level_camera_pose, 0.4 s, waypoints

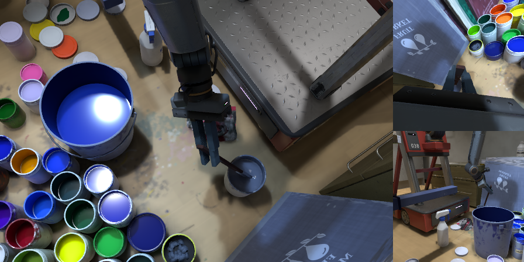R 99 888 218, 22 68 -70, -81 53 26, 17. Camera 1172, 7 95 31, 100 -7 0
R525722304522568430419553526017

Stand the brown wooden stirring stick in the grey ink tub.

R527732304522568430419553526000
